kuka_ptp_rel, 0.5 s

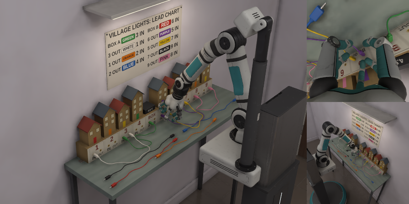R joints 4 15 129 5 15 -9, 545 -26 921, 35 0 -94, 94 0 35, 57, tips 0 -33 146, 32 -11 147, 7 38 143, -8 37 143, -31 -10 147. Torso joints 667. Base. Camera -800 1597 2229, 58 -64 -50, -74 -67 1

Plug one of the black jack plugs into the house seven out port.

PTP_REL {A1 -1.03, A2 -1.86, A3 0.19, A4 -1.74, A5 1.64, A6 2.67}
GRIP(50.7)
SET_middle({middle_x 6.2, middle_y -5.1, middle_z 0.4})
SET_ring({ring_x -4.5, ring_y -3.1, ring_z 1.5})
